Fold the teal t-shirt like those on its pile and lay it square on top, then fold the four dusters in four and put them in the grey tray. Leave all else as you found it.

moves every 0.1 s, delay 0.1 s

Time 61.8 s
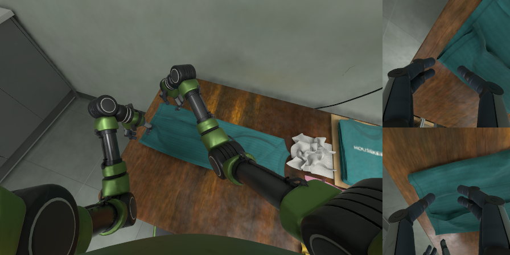C561 R477673380500600500589500454040t500471645i512528646m488528646e531636295 L444677340500600500598500522040t500529646i512472647m488472646e443654258 E500560

R479513524501497500500 L513505500500509500500
R482511519500497500500 L511504500500507500500
R486509515 L509503500500506500500
R492505510
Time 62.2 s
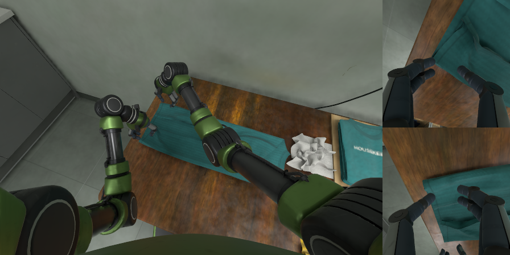C561 R470678388501600500590499457040t500471645i512528646m488528646e526627303 L448679340500600500599500512040t500529646i512472647m488472646e444654259 E500560

R496502505501499501500
hold
hold
hold
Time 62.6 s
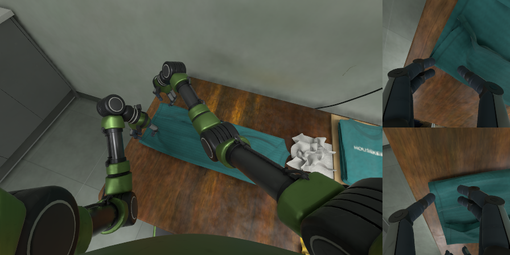C561 R468679390500600500591500458040t500471645i512528646m488528646e525624306 L449679340500600500600500510040t500529646i512472647m488472646e444654259 E500560

R501502499 L501502499
R501505499 L501505499
R500510499500500499500 L502510499500501500500
R499513499 L502513499
R499515499499500499500 L502515498
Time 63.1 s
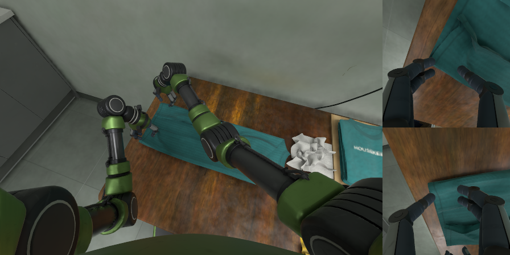C561 R468680390500600500591500458040t500471645i512528646m488528646e525624306 L449680340500600500600500510040t500529646i512472647m488472646e444654259 E500560

R499516498 L502516498501501500500
R499516499499500499500 L502517498
R499516499 L502516498
R499513499 L502514499500501500500
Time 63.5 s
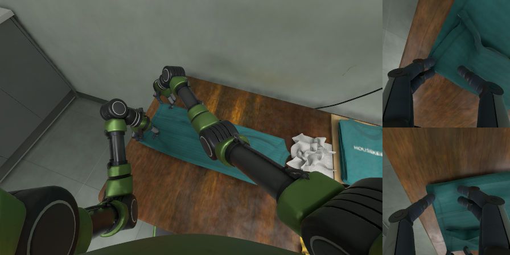C561 R468686390501600499591498458040t500471645i512528646m488528646e524623307 L450686340500600500600500508040t500529646i512472647m488472646e445655257 E500560

R499511499 L502511499
hold
L501503499
hold
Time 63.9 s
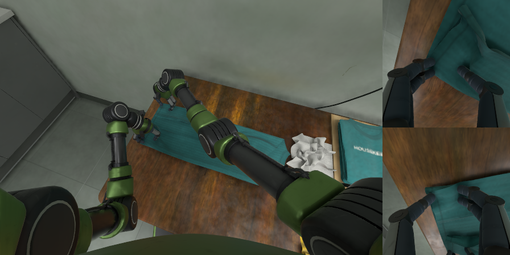C561 R467689390502600499591498458039t500472645i512528646m488528646e523621308 L450689340500600500600500508040t500529646i512472646m488472646e445655256 E500560

hold
hold
R502501498t500504500i500495500m500495500 L502501499t500495500i500505500m500505500
R503501497 L503501499
R505502497 L504502500t500495500
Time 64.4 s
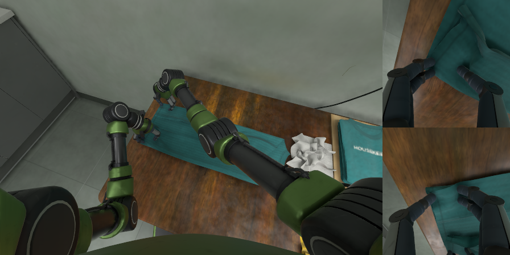C561 R467689390502600499591498458035t500474645i512525646m488526646e523621308 L450689340500600500600500508035t500526646i512474646m488475646e445655256 E500560

R505501497t500504500i500495500m500495500 L505502500t500495500i500504500m500504500
R506501497i500495500m500495500 L505501500t500495500i500504500m500504500
R506501497500500499500t500504500 L505501499t500495500m500504501
R506501497t500504500i500495500m500495500 L505501499t500495500i500504501m500504501
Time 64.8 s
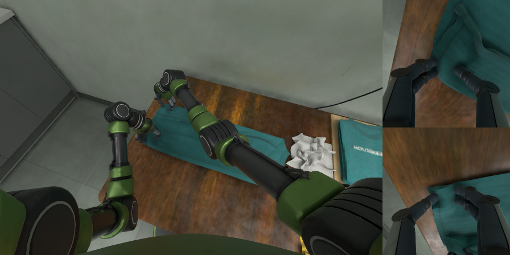C561 R468689390502600499591498458026t500477645i512520646m488521646e524623307 L452689341500600500600500508026t500521646i512477646m488479646e445655256 E500560

R505501497i500495500m500496500 L505502499t500495500i500504501m500505500
R505501497t500504500m500496500 L505502499t500495500m500506500
R505502497i500495500m500496500 L505502499t500494500i500505500m500506500
R506502497t500504500i500495500m500496500 L505502499t500494500i500506500m500505500
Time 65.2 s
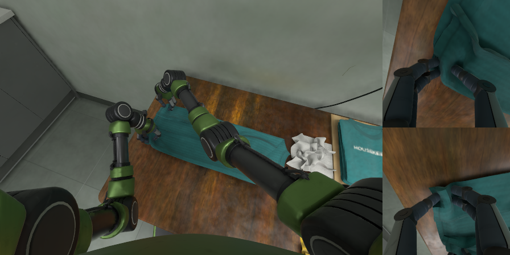C561 R469689389502600499591498458019t500481645i512516647m488517646e524624306 L453689341500600500600500508018t500517646i512480647m488483647e445655256 E500560

R506502497i500495500m500496500 L505502499t500494500m500506500
R506501496t500504500i500495500m500496500 L505502499t500494500i500505500m500506500
R506501497i500495500m500496500 L505502499t500494500i500506500m500506500
Rt500504500i500495500m500496500 Lt500494500m500506500
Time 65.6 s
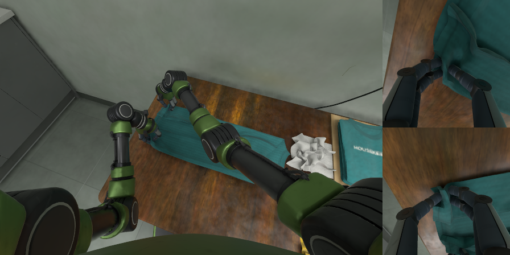C561 R471689389502600499591498458011t500484645i512511647m488513646e525625305 L454689341500600500600500508007t500511646i512485647m488489647e445655256 E500560

R503502498t500504500i500494499m500496500 Lt500493499i500506499m500507499
Rt500504500i500494499m500496500 Lt500498499i500506499m500507499
Rt500505500i500494499m500495500 Li500506500m500503499
Rt500500499i500494500m500495500 Li500506500
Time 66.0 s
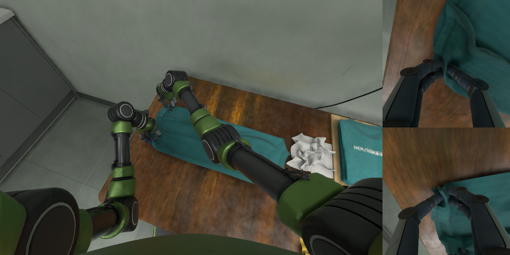C561 R471689389502600500591498458006t500485646i512508647m488509647e525626305 L455689341500600500600500508003t500510647i512488647m488490648e445655256 E500560

Ri500493500m500494500 Li500507499
Ri500493499m500494500 Lt500492496i500506497m500507497
Rm500493499 Lt500481490i500514493m500515493
Rt500504499i500493497m500495498 Lt500472484i500521489m500523489
Rt500516493i500485492m500488493 Lt500470482i500523488m500525487
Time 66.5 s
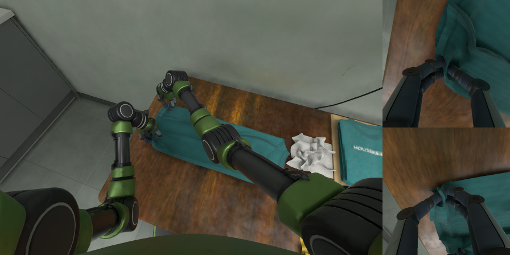C561 R471689389502600499591498458002t500484645i512503647m488504647e525626305 L455689341500600500600500508001t500508645i512490647m488491647e445655256 E500560

Rt500526487i500478487m500481488 Lt500471482
Rt500528484i500476485m500479487
R501498498t500527485i500476486m500479488 L502498499500499500500
R502493498 L502493498501499500500
R503486498500500501500t500526486 L503487498502498500500
R505479498 L504480497503497500500
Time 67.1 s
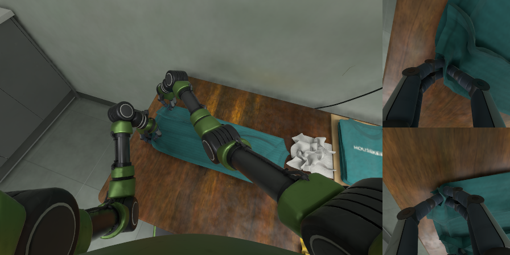C561 R471689388502600499591497458000t500487643i512501646m488503646e526626304 L455689341500600500600500508000t500508645i512490647m488491647e446655256 E500560

R507473497 L506474495503496499500
R509468496501500501500t500524487 L508469494503495499500
R511467495 L510467494503495499500
R513467495 L511467494504495499500
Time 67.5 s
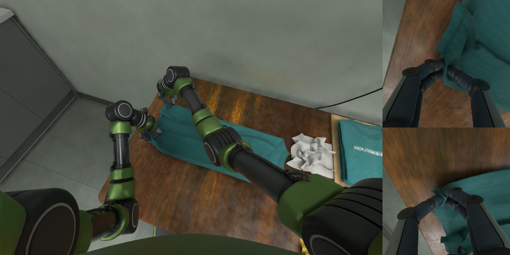C561 R473680387501600500591499458000t500487643i512501646m488503646e528629302 L457681339501600504599499513000t500508645i512490647m488491647e446655254 E500560

R514468495500500501500 L512468494504495499500
R515469495 L513469493504495499500
R516471494 L515471493503495499500
R517472493 L516472492503495499500
